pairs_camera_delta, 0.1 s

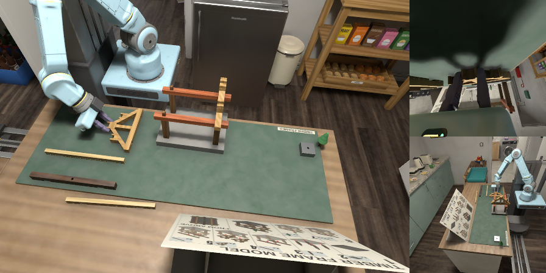R -325 -50 887, 53 56 64, 12 -79 60, 26. Camera 727, 4 -59 -80

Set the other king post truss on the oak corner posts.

position x=+5 y=-15 z=-20 rotation rx=+0.3 ry=-1.8 rz=+1.3 grip=-26
